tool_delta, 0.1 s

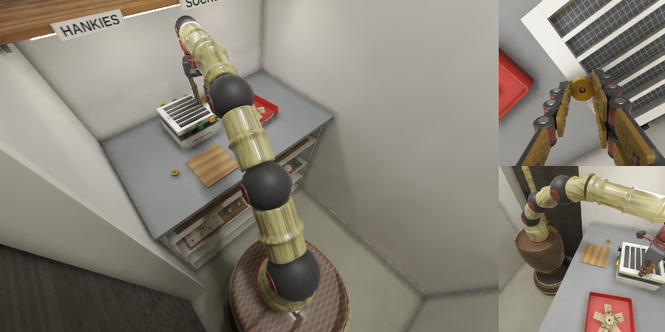R -214 569 811, 0 100 1, -99 0 -14, 25. Base. Camera 1513, 0 80 60, 100 0 0

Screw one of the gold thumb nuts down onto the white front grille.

R501501500500501558491 B500500500
